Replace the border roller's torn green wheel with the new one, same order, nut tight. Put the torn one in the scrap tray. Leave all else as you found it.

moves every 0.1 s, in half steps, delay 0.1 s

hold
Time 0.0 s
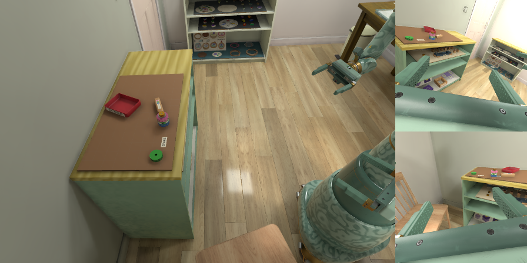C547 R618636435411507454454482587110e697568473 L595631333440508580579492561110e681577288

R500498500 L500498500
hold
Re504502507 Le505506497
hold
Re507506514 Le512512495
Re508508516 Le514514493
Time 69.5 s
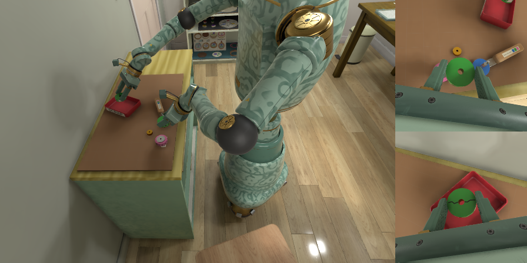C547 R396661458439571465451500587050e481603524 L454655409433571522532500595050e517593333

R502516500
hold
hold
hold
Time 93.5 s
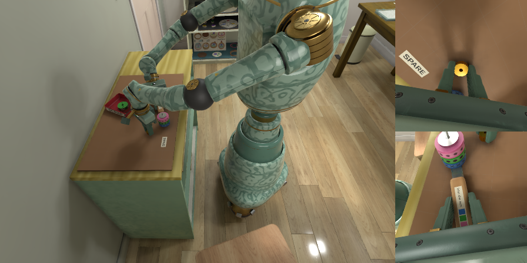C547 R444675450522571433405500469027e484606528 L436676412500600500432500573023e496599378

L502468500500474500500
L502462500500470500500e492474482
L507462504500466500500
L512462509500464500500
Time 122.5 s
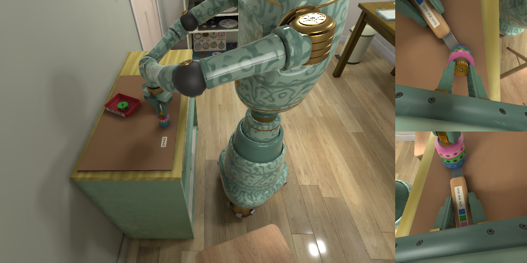C547 R444675450522571433405500469027e484606528 L451664427500600500589499455023e491582373

L502498500502590500500
L500498500500606500500
L500498500500608500500
L502498500500610500500e503508497
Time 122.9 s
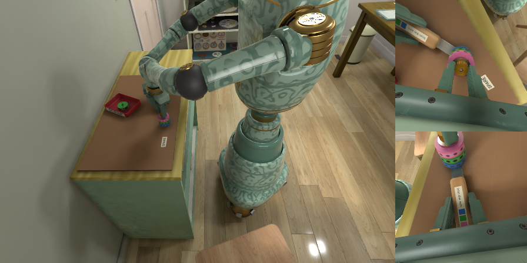C547 R444675450522571433405500469027e484606528 L451664427500600500556500417023e492585373

L502500500502608500500
L502498500502608500500
L502498500502608500500
L502498500500608500500
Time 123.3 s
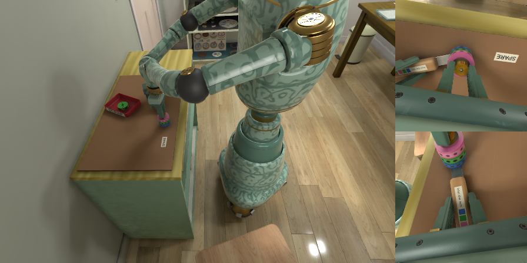C547 R444675450522571433405500469027e484606528 L452664427500600500479500402023e493587372

L500498500500610500500
L500498500502608500500
L502498500502608500500
L502498500500608500500
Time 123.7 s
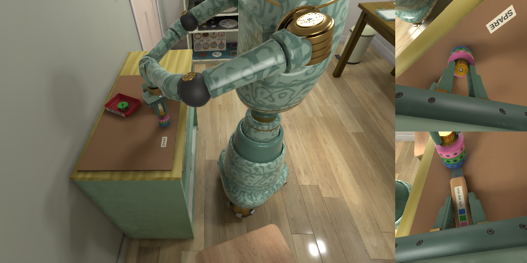C547 R444675450522571433405500469027e484606528 L451664427500600500415500447023e494590372

L502498500500608500500e502506500
L502498500500608500500
L502498500500608500500
L502498500500610500500
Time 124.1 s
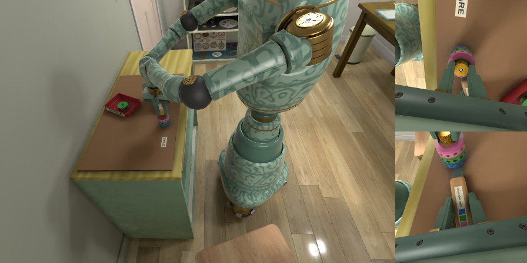C547 R444675450522571433405500469027e484606528 L451664427500600500403500523023e495592372

L500498500500610500500
L500498500500610500500
L502498500500610500500
L502498500500608500500
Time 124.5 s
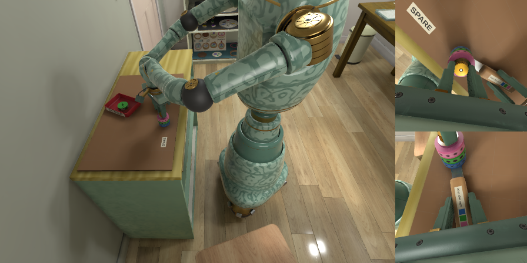C547 R444675450522571433405500469027e484606528 L451664427500600500449500586023e496595372

L502498500500608500500
L500498500500608500500e502502500
L500498500500604500500
L502498500500578500500
